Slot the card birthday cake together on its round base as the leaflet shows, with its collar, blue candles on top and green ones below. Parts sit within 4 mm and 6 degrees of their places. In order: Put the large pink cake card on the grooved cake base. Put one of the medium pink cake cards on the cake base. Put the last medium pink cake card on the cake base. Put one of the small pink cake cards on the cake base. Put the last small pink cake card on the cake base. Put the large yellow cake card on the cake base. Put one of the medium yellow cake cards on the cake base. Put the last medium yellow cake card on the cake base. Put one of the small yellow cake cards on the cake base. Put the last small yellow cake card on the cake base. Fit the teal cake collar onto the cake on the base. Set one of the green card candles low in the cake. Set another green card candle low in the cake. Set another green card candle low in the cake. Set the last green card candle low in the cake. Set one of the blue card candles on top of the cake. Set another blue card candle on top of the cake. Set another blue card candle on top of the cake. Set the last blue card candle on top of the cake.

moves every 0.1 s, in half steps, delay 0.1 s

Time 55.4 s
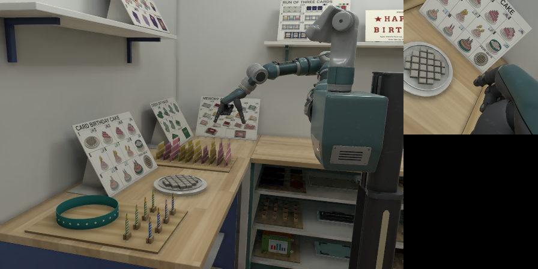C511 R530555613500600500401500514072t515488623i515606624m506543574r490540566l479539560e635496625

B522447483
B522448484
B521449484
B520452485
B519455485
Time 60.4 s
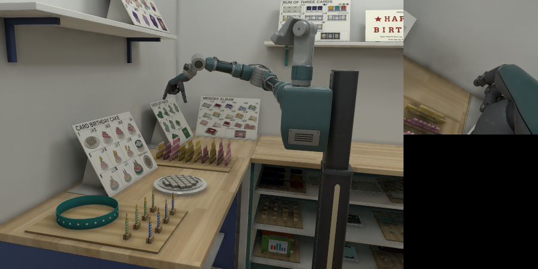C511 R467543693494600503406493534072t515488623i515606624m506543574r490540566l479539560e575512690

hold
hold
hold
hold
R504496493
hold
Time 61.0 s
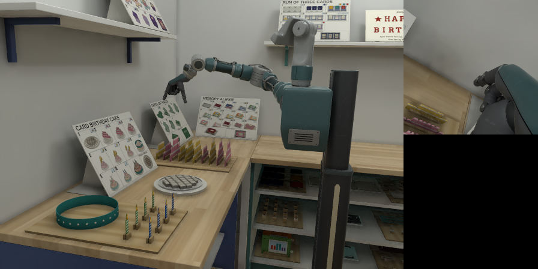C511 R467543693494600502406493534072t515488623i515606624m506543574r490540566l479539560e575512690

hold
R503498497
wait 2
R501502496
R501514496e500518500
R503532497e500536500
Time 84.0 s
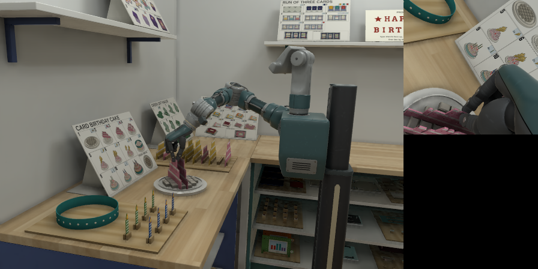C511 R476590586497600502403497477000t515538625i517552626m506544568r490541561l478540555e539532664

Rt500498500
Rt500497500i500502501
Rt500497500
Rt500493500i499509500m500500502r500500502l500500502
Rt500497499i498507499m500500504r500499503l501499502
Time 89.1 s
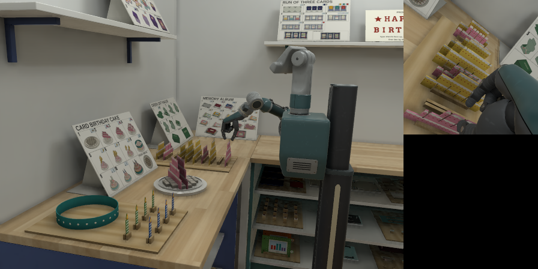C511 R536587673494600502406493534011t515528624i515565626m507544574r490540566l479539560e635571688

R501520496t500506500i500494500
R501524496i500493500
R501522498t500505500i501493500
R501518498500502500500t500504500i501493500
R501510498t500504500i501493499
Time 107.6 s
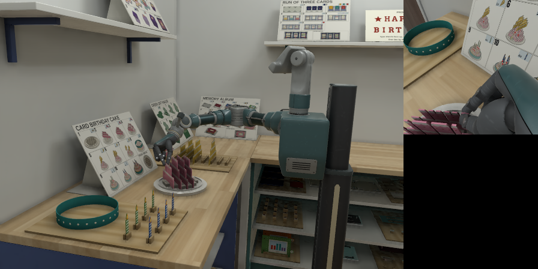C511 R465598596521573435403506476000t515538625i517551626m507544569r490541561l478540555e548560679

R501508496
R501508496
hold
R501498498
hold
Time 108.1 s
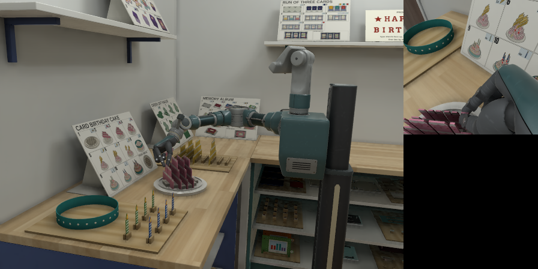C511 R465600596521573435403506476000t515538625i517551626m507544569r490541561l478540555e547561679

hold
R503500497
hold
hold
Rt501504499
Rt500502500i500499500
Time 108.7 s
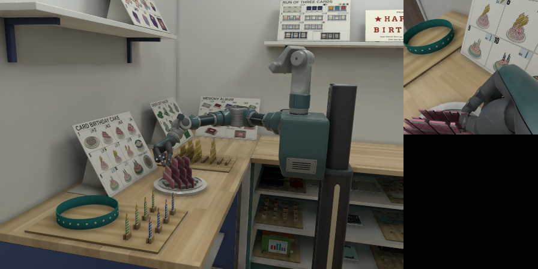C511 R465600596521573435403506476000t515538625i517551626m507544569r490541561l478540555e547561679

Rt500499500i500501500
Rt500499500
Rt500498499i500503500
Rt500498500i499505501
Rt500496499i498512501m500500501r500500501
Rt500495500i498514500m500500503r500500502l500500502
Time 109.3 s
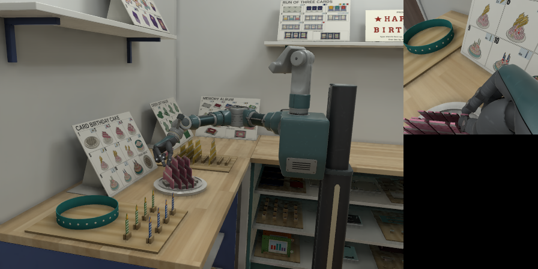C511 R465600596521573435403506476000t515534625i517550625m507544569r490541561l478540555e547561679

Rt500497500i499508499m500500504
Rt500501500i500502499m500500502r500500502
R502498499i500499500m500500502r500500502l500500502
R501492504r500500502
R497484511r500500502
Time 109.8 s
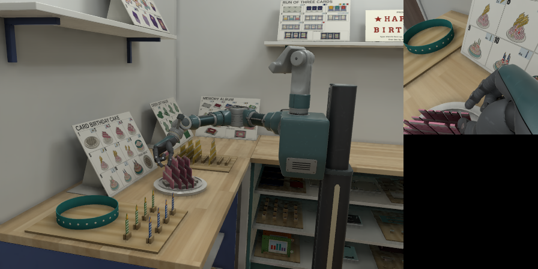C511 R465600596521573435403506476005t515532624i516561625m507544572r490540564l478540558e547561679

R495472517m499500501l501499501
R494460519
R496448513
R499440504
R501450498
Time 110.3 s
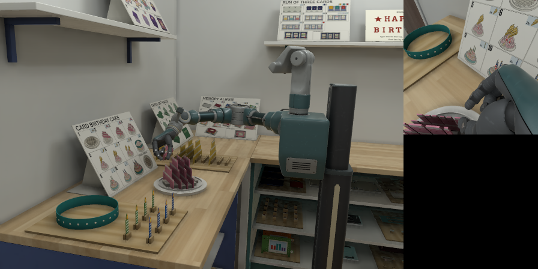C511 R464592600521573435403506476005t515533624i516560625m506544574r490540566l479539559e548559679

R501466496
R501482498
hold
hold
hold
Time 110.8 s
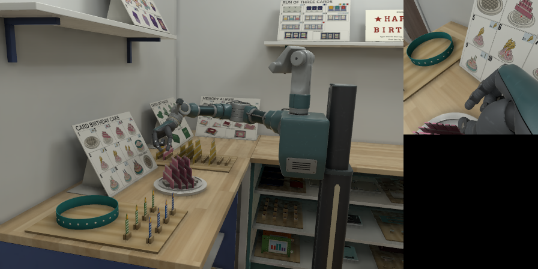C511 R463584600521573435403506476005t515533624i516560625m506544574r490540566l479539559e548556679

hold
hold
R502500499
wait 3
R501500509500502500500t500496500i499505500
R502502528500504500500e515494511
R502504557502510501500t500496500e531500522
R500504582504514501500i500502500e538502526
R501508599504516501500e547510531
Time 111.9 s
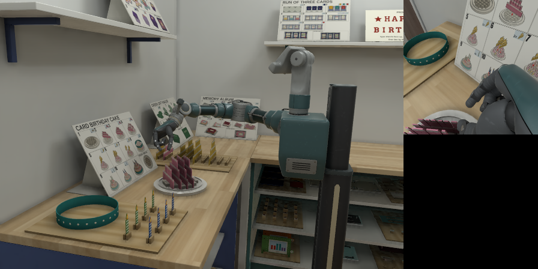C511 R463585606519573434402506479010t515529624i515564625m506544574r490540566l479539559e551555681

R501508607504518501500e550508530
R500508611504520501500
R500508611504520501500
R500506611503518503500
R500508611503518503500
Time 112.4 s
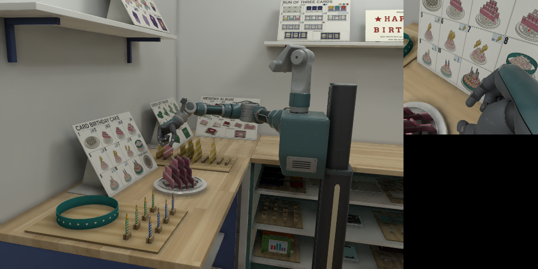C511 R463587634507575434400505495011t515528624i515565625m506544574r490540566l479539559e563557689

R500508611504520501500
R500506611504520501500
R500506609504518501500
R500508611504518501500e517496507
R500508609504520501500e511494505
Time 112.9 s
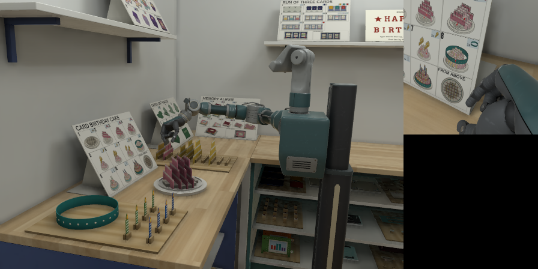C511 R463589663495577436401504512011t515528624i515565625m506544574r490540566l479539559e571559692

R500506611503520503500e505500504
R500506609503520503500e500506500
R500506609504518501500e490504497
R501506601504518501500e483504495
R500508590504516501500e480506492
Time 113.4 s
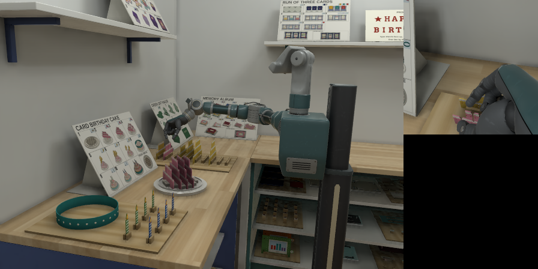C511 R462591690484578439404502527011t515528624i515565625m506544574r490540566l479539559e573559692

R502516557504510501500e483506495
R501522525502506501500e487512496
Re494508498
R502504499
hold
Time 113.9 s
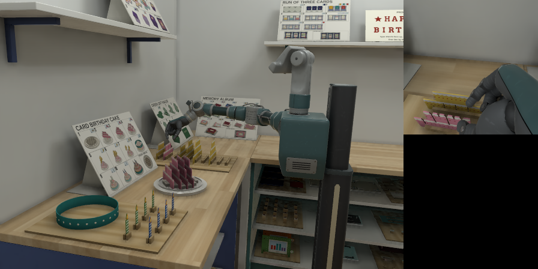C511 R462596706478579442407501536011t515528624i515565625m506544574r490540566l479539559e570561691

hold
R501510496t500503500i500498500
R499518496t500505500i500496500
R499524496t500505500i500496500
R501520496t500504500i500496500
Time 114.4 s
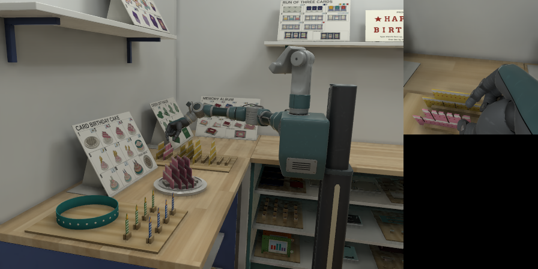C511 R462598706478579443407501537008t515531624i516563625m506544574r490540566l479539559e570561691

R503516497t500504500i500496500
R503508497t500504500i500496500
Rt500504500i501495500
Rt500504500i501495500
Rt500504500i501495500
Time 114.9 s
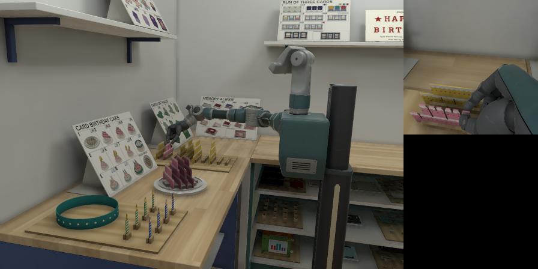C511 R461601706478579443407501537000t515537624i516557625m506544574r490540566l479539559e570563691

Rt500504500i500495500
Rt500501499i500498499
R501496496t500504498i500496498m500500498r500500498l500500499
R501486496m501500497r500500497l500500498
R502468494t501506499i501495499l501500497
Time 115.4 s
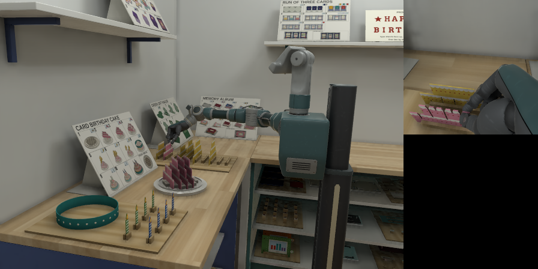C511 R462601706478579443407501537000t515539624i516553625m506544574r490540565l479539559e570563691

R505442489502498501500m500500497r500500497
R509426476500496500500m500500497r500501498l500501498
R517442443498490501500
R525470409498484499500
R531488390498480499500e539496510
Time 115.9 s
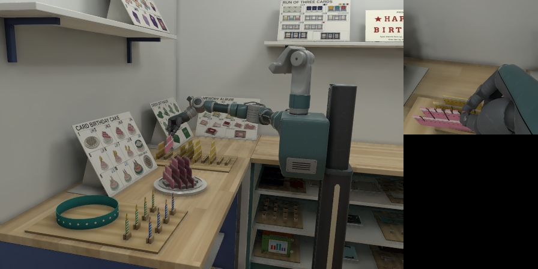C511 R463589701480579442406501534000t515540625i517553626m506544569r490541561l478540555e573559692

R532490387496480501500e535494509
R532494387494480500500
R532494387496480499500
R530494388496478499500
R531494386496478501500
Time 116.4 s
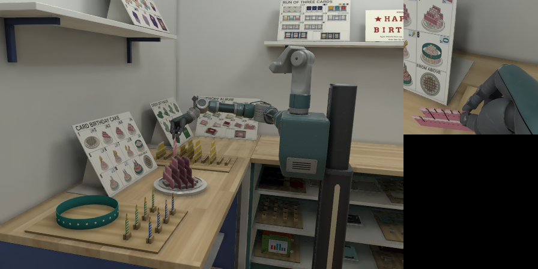C511 R471587672490577437401501517000t515540625i517553626m507544569r490541561l478540555e582558695

R532494388496480501500
R534494389496480499500e499496498
R532494388496480499500e492492498
R531494386496480499500
R531496386496480499500
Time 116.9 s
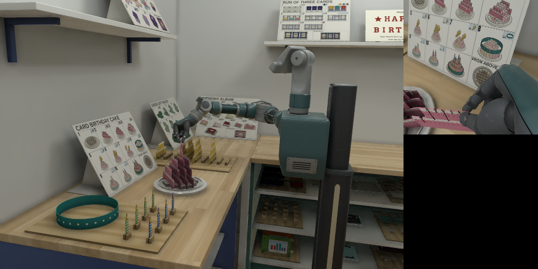C511 R479585644502575434400502499000t515540625i517553626m507544569r490541561l478540555e582557695

R532494387496480501500
R532494387496480501500
R531498390496480499500e466494490
R527516406496482499500
R520534429496488499500
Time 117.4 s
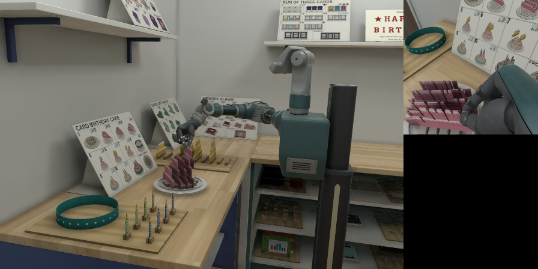C511 R487585615514573433402502481000t515540625i517553626m507544569r490541561l478540555e575557693

R512542460498494499500
R505536483
R504520495
hold
hold
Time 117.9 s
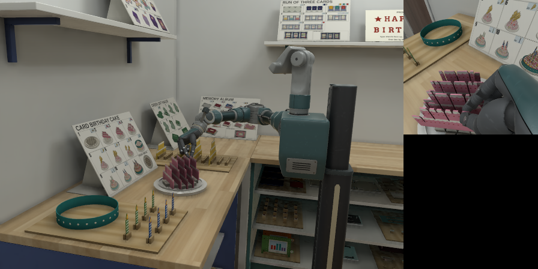C511 R490593605519572433403502475000t515540625i517553626m507544569r490541561l478540555e571559692

hold
R500502500
R498504499500498500500
R499508498
R501508498
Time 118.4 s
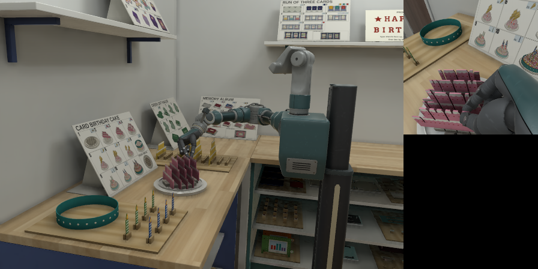C511 R489593606519572433403502475000t515540625i517553626m507544569r490541561l478540555e571560692

R501510498
R501510498500498500500
R499510498
R501510498
R501510498502500501500
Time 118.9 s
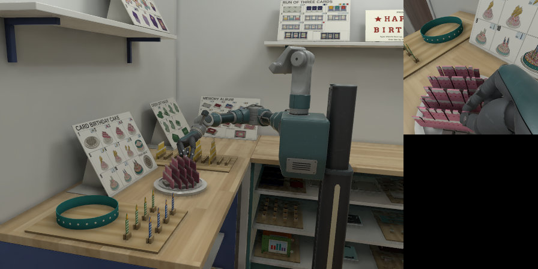C511 R489596606520572433404502474000t515540625i517553626m507544569r490541561l478540555e571561692

R501510498
R501510496
R501510496
R503510497
R502510499
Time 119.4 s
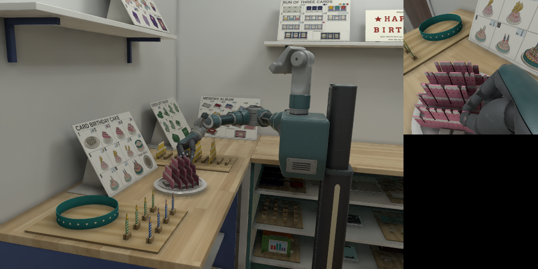C511 R489599606520572434404502474000t515540625i517553626m507544569r490541561l478540555e571562691

R502510499
R501498498
hold
hold
hold
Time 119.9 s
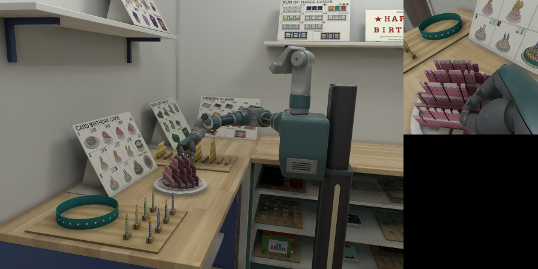C511 R489600606520572434404502474000t516540625i517553626m507544569r490541561l478540555e571563691

hold
hold
R502494499
R501486498
R501478498
R501476496
